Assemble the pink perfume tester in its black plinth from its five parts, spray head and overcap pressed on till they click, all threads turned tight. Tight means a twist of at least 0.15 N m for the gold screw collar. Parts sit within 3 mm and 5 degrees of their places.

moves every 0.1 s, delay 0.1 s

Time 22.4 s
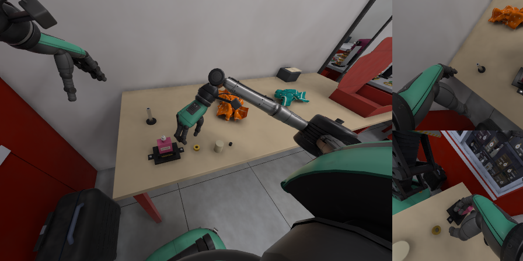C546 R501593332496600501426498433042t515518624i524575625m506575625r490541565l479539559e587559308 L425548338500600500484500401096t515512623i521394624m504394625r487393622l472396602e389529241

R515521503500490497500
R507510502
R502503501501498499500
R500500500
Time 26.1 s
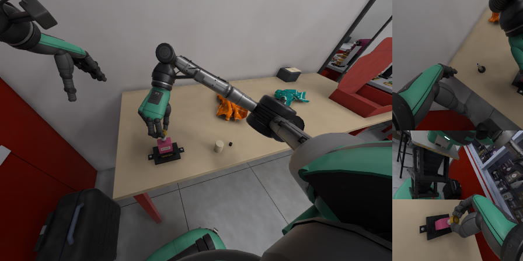C546 R476579326500600501467501406018t515528624i524560625m506562625r490542557l478541551e554554321 L425548338499600500484500401096t515512623i521394624m504394625r487393622l472396602e389529241

hold
R500500500501500501500
R500501500502500501500
R500503499503500501500
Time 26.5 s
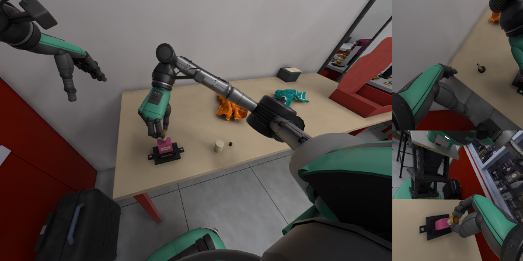C546 R476579326499600502467501406018t515528624i524560625m507562626r490542556l478542551e554554321 L425548338500600500484500401096t515512623i521394624m504394625r487393622l472396602e389529241

R500505499503500501500
R500507499
R501510500
R501512500
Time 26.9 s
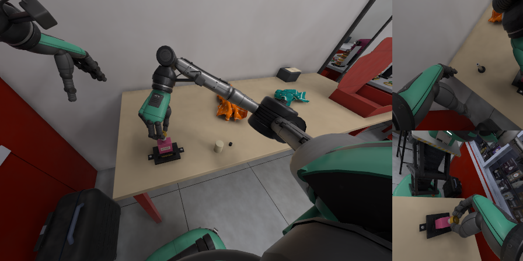C546 R476581326498600505467504406018t515528624i524560625m507562626r490542556l478542551e556555320 L425548338500600500484500401096t515512623i521394624m504394625r487393622l472396602e389529241

R500511500
R500509500
R500507500
R500508500
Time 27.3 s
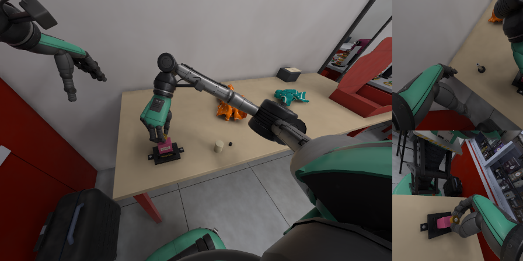C546 R476585326498600505467504406018t515528624i524560625m507561625r490542556l478542551e556557320 L425548338499600500484500401096t515512623i521394624m504394625r487393622l472396602e389529241

hold
hold
hold
R500501500
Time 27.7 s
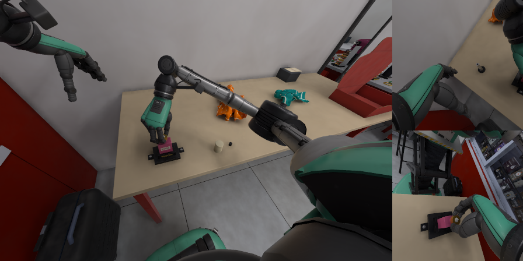C546 R476586326498600505467504406018t515527624i524559625m506561625r490542556l478542551e556557320 L425548338499600500484500401096t515512623i521394624m504394625r487393622l472396602e389529242

R500498500
R499495500
R499493499
R500494499
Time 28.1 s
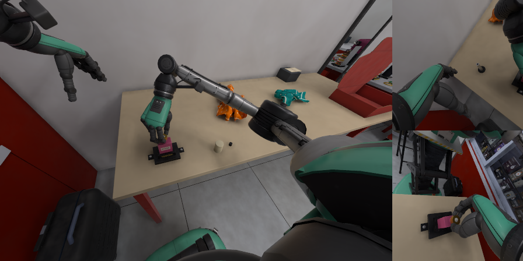C546 R476586326498600505467504406018t514528624i524559625m506561625r490542556l478542551e556557320 L425548338500600500484500401096t515512623i521394624m504394625r487393622l472396602e389529241

hold
hold
hold
R501500500501500502500
R502501499502500504500t502518495i499494498m499489495
